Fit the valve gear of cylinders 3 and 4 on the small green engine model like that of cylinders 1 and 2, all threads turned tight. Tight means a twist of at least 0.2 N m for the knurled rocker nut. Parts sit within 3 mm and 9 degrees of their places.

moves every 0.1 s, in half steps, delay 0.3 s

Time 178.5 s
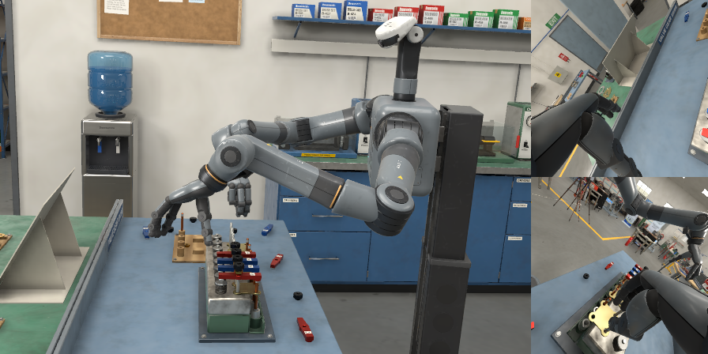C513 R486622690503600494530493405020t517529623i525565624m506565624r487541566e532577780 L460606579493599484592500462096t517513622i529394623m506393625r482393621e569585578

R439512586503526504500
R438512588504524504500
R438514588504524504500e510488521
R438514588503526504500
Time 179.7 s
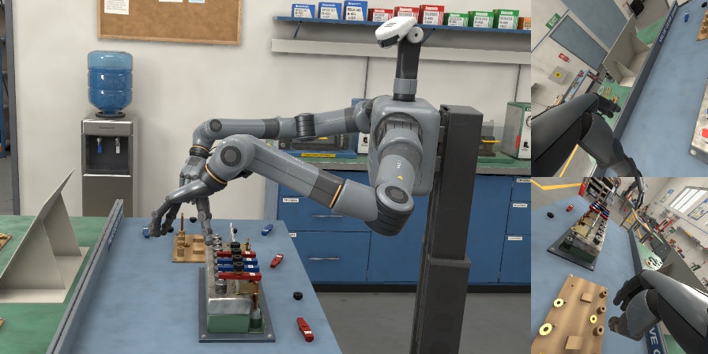C513 R445631748495600501472499404020t517529623i525565624m506565624r487541566e538575792 L460606579493599484592500462096t517513622i529394623m506393625r482393621e569585578

R486538520
R496536503
R500524500
R500512500
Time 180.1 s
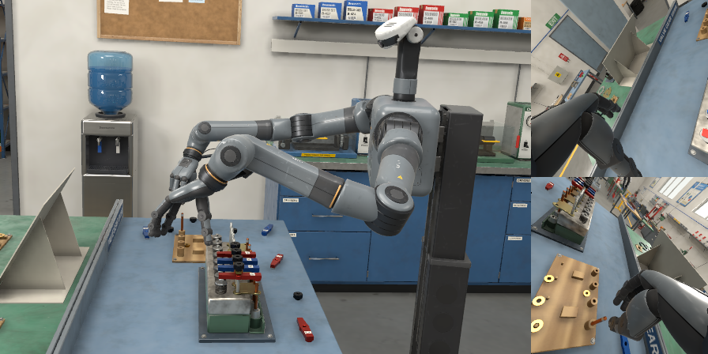C513 R437637760493600503461500408020t517529623i525565624m506565624r487541566e534575787 L460606579493599484592500462096t517513622i529394623m506393625r482393621e569585578

R500506500
R501502498
hold
hold
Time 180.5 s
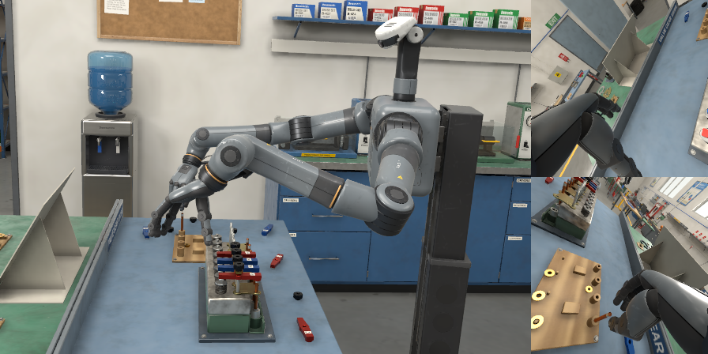C513 R437641760493600503461500408020t517529623i525565624m506565624r487541566e534577784 L460606579493599484592500462096t517513622i529394623m506393625r482393621e569585578

hold
R500508500t500502500m500499500
R503518499t500500501m500500501
R503528499t500502500m500499500
R500532500t500499500m500501500
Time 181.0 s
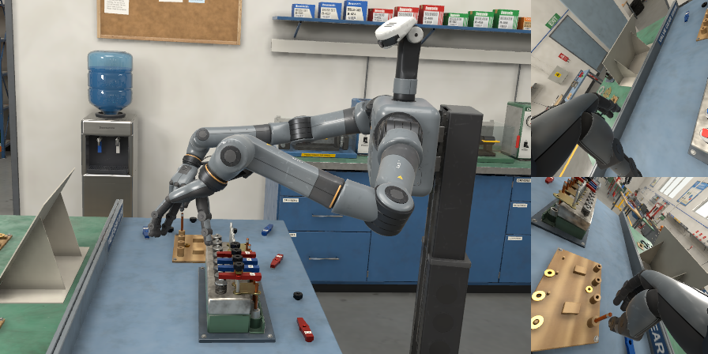C513 R437642760493600503461500408020t517529623i525565624m506565624r487541566e534577784 L460606579493599484592500462096t517513622i529394623m506393625r482393621e569585578

R500526500
R500516500
R500508500
hold
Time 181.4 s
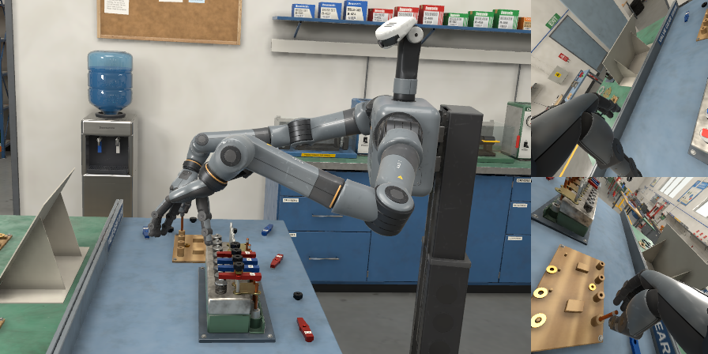C513 R437647760493600503461500408018t517530624i525565624m506564624r487541566e533579782 L460606579493599484592500462096t517513622i529394623m506393625r482393621e569585578

hold
Rt500503500i500499500m500498500
Rt500505500i500497500m500495500
hold
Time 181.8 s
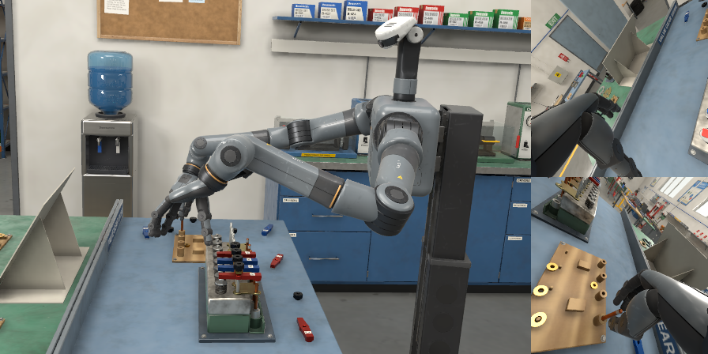C513 R437649760493600503461500408020t517529623i525565624m506565624r487541566e532579780 L460606579493599484592500462096t517513622i529394623m506393625r482393621e569585578

Rt500504500i500497500m500495500
Rt500504500i500497500m500495500
Rt500504500i500497500m500495500
Rt500504500i500496500m500495500
Rt500504500i500496500m500495500
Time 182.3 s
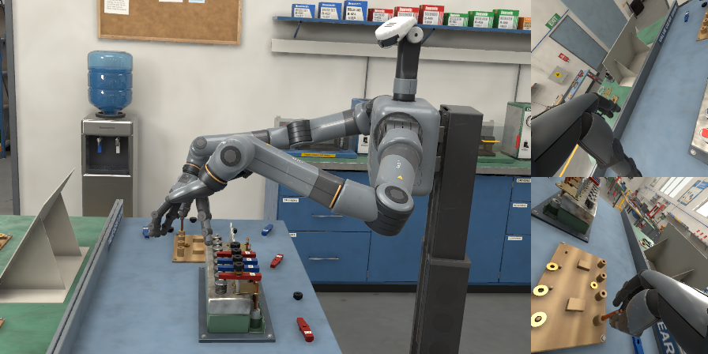C513 R437649760493600503461500408011t517533623i525562624m506560624r487541566e532579780 L460606579493599484592500462096t517513622i529394623m506393625r482393621e569585578

Rt500504500i500496500m500495500
Rt500504500i500496500
Rt500501500i500501500m500499500
Rt500505498i500499499m500499499r500500499
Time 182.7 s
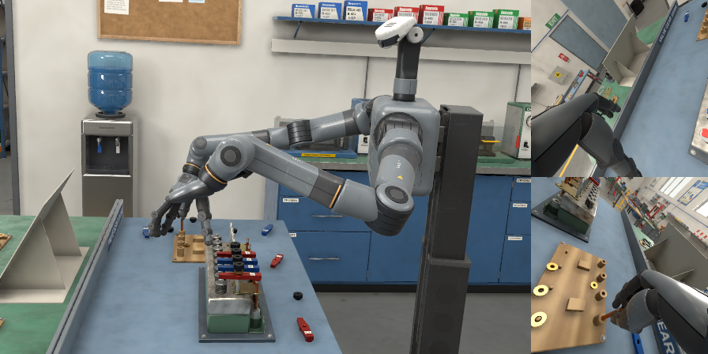C513 R437649760493600503461500408002t517538624i524558624m506554625r487541566e532579780 L460606579493599484592500462096t517513622i529394623m506393625r482393621e569585578

Rt501509496i500497498m500497497r500500497
Rt501509496i500495498m500496497
R500498500i500494498r500500497
R501488498t500504499i500496499m500499500r500500497
